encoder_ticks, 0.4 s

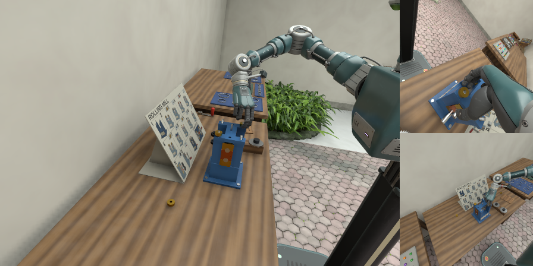R joints 116 50 -125 103 -38 61 97, 447 -118 982, 0 1 -100, -39 92 0, 52, tips 10 4 124, 24 71 126, 7 72 125, -10 40 66, -22 39 58. Torso joints 683. Base. Camera 472 691 1362, 15 -86 -49, -97 -22 8
3363,2614,622,3224,1613,2746,3155,52,10,4,124,24,71,126,7,72,125,-10,40,66,-22,39,58,683,0,0,2048

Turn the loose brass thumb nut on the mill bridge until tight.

3365,2614,621,3229,1610,2745,3155,36,15,21,124,24,71,126,7,72,125,-10,40,66,-21,39,59,683,0,0,2048
